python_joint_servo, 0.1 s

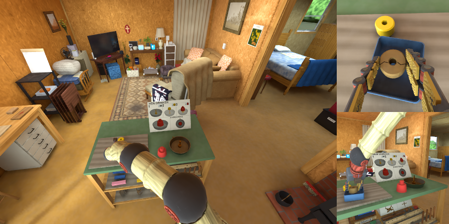R joints -23 37 55 45 -76 26 -75, 830 216 73, 65 -19 -74, -28 -96 0, 52. Torso joints 342. Camera 61 158 1004, 70 -34 -63, -43 -90 1
arm.servo_j([-0.408, 0.651, 0.964, 0.782, -1.319, 0.459, -1.305])
arm.gripper.move(0.052)
torso.move(0.342)

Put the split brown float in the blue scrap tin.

arm.servo_j([-0.408, 0.683, 0.999, 0.732, -1.372, 0.453, -1.248])
arm.gripper.move(0.043)
